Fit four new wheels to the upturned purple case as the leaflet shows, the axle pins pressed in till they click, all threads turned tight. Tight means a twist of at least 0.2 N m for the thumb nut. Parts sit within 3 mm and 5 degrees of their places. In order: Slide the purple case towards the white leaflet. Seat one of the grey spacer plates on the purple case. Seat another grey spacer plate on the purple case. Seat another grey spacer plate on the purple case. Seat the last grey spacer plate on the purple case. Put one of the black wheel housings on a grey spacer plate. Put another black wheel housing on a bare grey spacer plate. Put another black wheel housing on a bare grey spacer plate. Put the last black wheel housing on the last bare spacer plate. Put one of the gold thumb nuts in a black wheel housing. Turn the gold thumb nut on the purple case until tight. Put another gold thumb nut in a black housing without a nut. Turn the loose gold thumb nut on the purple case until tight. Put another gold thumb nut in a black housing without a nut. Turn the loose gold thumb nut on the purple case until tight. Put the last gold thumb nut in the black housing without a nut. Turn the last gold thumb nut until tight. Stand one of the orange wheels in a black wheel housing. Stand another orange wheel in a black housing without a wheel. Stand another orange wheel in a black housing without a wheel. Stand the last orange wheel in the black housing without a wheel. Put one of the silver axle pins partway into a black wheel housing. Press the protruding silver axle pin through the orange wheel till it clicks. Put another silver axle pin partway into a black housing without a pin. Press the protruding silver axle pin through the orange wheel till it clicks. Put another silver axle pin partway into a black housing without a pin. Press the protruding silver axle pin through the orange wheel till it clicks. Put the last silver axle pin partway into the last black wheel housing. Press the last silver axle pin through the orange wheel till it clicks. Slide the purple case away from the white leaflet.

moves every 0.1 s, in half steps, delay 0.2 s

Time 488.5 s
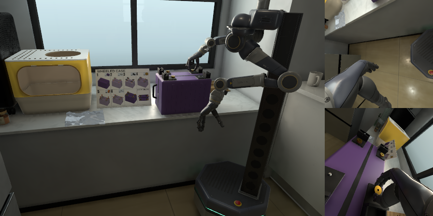C524 R564605672499600499401499510019t514530623i524563625m507565626r490541557l478542551e666541689 L572642512525586455579456458096t515512623i521394624m504394625r487393622l472396602e643568483

R503500499501572498500t502519494i499491497
R503500499503576499500
R503500499503576499500t502518494e434544497
R503500499501576498500t502517495
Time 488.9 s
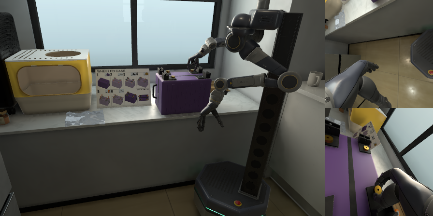C524 R564605672497600500424498564019t515530624i524563625m507565626r490543556l478542551e660552688 L572642512525586455579456458096t515512623i521394624m504394625r487393622l472396602e643568483

R503500499499572497500t501513496i498493498m499489496e418530492
R504500498499556497500t500510497i498495499m499491496
R504500498501540498500
R504500498501520498500
